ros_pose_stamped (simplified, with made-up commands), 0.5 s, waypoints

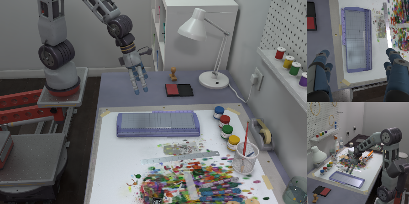R 708 -239 200, 31 -19 -93, -5 -98 18, 126, tips 18 -74 147, 18 74 147, -18 74 147, -18 -74 147. Base. Camera 677 -1245 853, 7 80 -60, 100 -7 2
pose: {position: {x: 0.7082, y: -0.2388, z: 0.2005}, orientation: {x: 0.982, y: -0.010, z: 0.161, w: 0.095}}
gripper: {position: 0.1261}
thumb: {thumb_x: 0.0184, thumb_y: -0.0743, thumb_z: 0.1469}
index: {index_x: 0.0184, index_y: 0.0737, index_z: 0.1466}
middle: {middle_x: -0.0184, middle_y: 0.0743, middle_z: 0.1465}
ring: {ring_x: -0.0184, ring_y: -0.0738, ring_z: 0.1466}
base: {forward: 0.0000, left: 0.0000, turn_left: 0.000}

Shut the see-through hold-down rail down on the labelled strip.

finished: true
